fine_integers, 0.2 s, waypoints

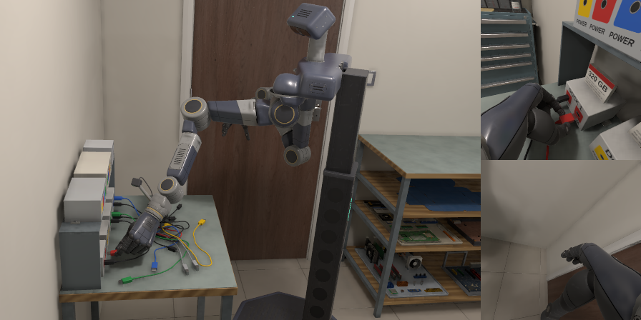R 390 -279 134, 0 0 -100, 100 0 0, 96, tips 15 -12 123, 21 106 124, 4 106 125, -13 107 122, -28 104 102. L 440 662 41, 59 25 -76, 39 -92 0, 5, tips 16 -33 124, 16 -60 125, 7 -45 62, -10 -43 56, -22 -42 51. Base. Camera -224 1760 834, 26 -90 -36, -95 -30 8
38992,-27871,13365,-22209,-22216,-30,9600,1494,-1203,12306,2111,10566,12423,395,10634,12532,-1254,10670,12162,-2815,10437,10222,44040,66207,4091,-27740,-5692,-10158,507,1609,-3270,12390,1558,-6041,12480,668,-4512,6209,-983,-4296,5567,-2163,-4174,5101,0,0,0

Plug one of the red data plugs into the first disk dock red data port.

39002,-27866,13358,-22203,-22209,-42,9600,1492,-1200,12307,2112,10562,12425,393,10631,12533,-1256,10666,12164,-2816,10434,10224,44340,66404,4102,-27574,-5984,-10158,0,1608,-4132,12125,1704,-5332,12236,664,-4441,6364,-1000,-4280,5567,-2082,-4077,5204,4,8,-7
